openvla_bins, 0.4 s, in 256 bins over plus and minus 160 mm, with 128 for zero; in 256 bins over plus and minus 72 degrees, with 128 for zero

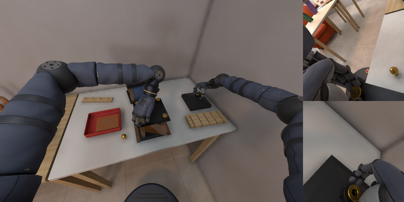R 352 -47 776, 1 70 71, -27 -68 68, 47, tips 15 16 124, 24 77 126, 7 78 125, -10 40 66, -22 39 60. L -48 90 490, 0 71 70, 51 -60 61, 16, tips 14 -31 123, 24 -63 124, 6 -62 123, -10 -41 64, -21 -39 57. Base. Head 0 45. Camera 589, 0 -71 -71

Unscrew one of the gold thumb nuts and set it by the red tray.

128 128 128 128 128 128 125 128 128 128 128 128 128 128 128 128 128 128 128 128 128 128 128 128 128 128 78 78 3 127 133 134 128 125 130 128 125 130 127 128 125 129 127 126 128 128 128 128 128
